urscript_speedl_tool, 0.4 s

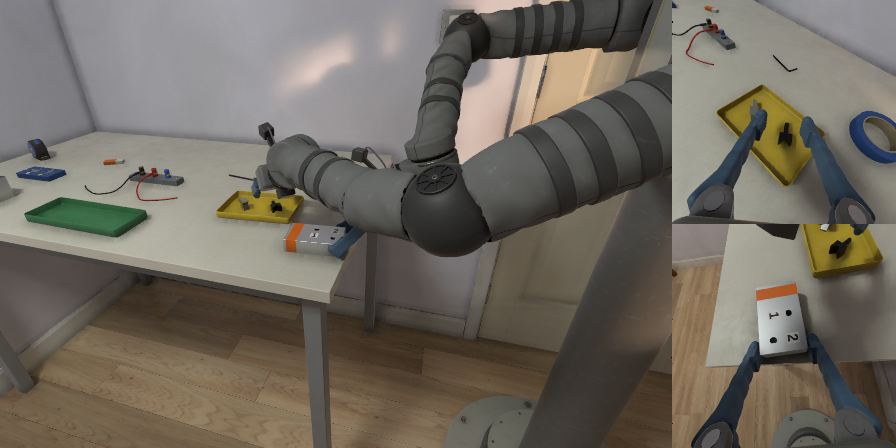R 6 403 642, -63 76 12, 19 0 98, 69. L -162 358 802, -35 54 76, 91 0 41, 53. Camera 427, -1 50 87, 100 1 0

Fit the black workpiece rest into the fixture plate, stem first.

speedl(in_tool([0.000, 0.000, 0.000, 0.00, 0.00, 0.00]), a=5) # right
rq_move(133) # right
speedl(in_tool([-0.002, 0.004, -0.005, -0.03, -0.01, 0.01]), a=5) # left
rq_move(146) # left
